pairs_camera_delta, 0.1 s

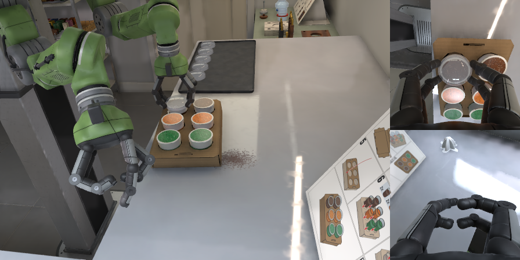R -113 107 509, 31 94 -16, -93 27 -23, 0, tips 0 0 147, 18 11 108, -18 11 108, -18 -11 108. L -55 -87 962, 10 82 57, 99 -4 -12, 53, tips 19 35 147, 18 -34 146, -18 -34 146, -18 35 146. Base. Camera 545, -9 -82 -56

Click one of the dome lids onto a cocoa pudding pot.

R: position x=+0 y=+0 z=+0 thumb thumb_x=+0 thumb_y=+0 thumb_z=+0 index index_x=+0 index_y=+0 index_z=+0 middle middle_x=+0 middle_y=+0 middle_z=+0 ring ring_x=+0 ring_y=+0 ring_z=+0 | L: position x=+0 y=+1 z=+2 grip=-15 thumb thumb_x=-1 thumb_y=-7 thumb_z=-1 index index_x=+0 index_y=+11 index_z=-2 middle middle_x=+0 middle_y=+9 middle_z=-2 ring ring_x=+0 ring_y=-10 ring_z=-2 | base forward=+0 left=+0 turn_left=+0.0
